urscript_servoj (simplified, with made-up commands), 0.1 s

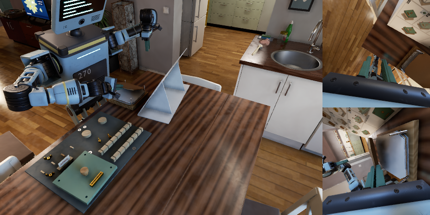R joints 112 47 -106 117 -32 32 26, 370 -18 126, -12 88 -45, 6 -45 -89, 3. L joints 118 72 -71 126 118 -115 -93, 290 334 216, 1 -1 -100, 44 -90 1, 29. Torso joints 507. Base. Camera 1154 -691 780, -46 63 -63, 81 59 0
right: servoj([1.9523, 0.8144, -1.8499, 2.0467, -0.5548, 0.5552, 0.4566])
right: rq_move(249)
left: servoj([2.0658, 1.2589, -1.2328, 2.1931, 2.0555, -2.0018, -1.6210])
left: rq_move(188)
set_torso([0.507])
set_base([0.000, 0.000, 0.0000])

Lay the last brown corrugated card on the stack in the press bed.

right: servoj([1.9258, 0.7942, -1.8502, 2.0360, -0.5634, 0.5443, 0.4420])
right: rq_move(218)
left: servoj([2.0671, 1.2592, -1.2318, 2.1935, 2.0563, -2.0023, -1.6206])
